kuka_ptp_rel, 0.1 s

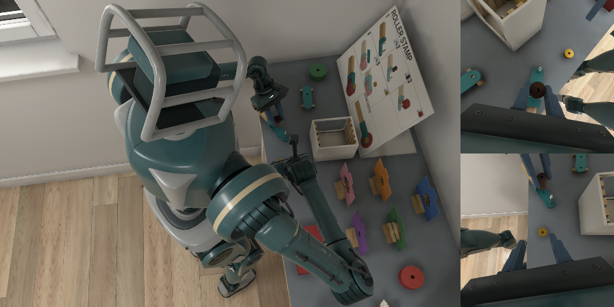R joints 27 51 -69 131 -139 56 3, 296 -65 95, 20 53 -82, 94 -35 0, 48. L joints 20 30 -38 103 -121 80 -50, 395 82 64, 0 -50 -86, -100 1 -1, 28. Torso joints 486. Base. Camera -109 -446 1270, 22 39 -89, 79 -60 -7

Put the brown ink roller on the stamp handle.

L: PTP_REL {A1 -0.09, A2 0.01, A3 -0.05, A4 -0.10, A5 -0.04, A6 -0.17, A7 -0.11}
L: GRIP(0.1)
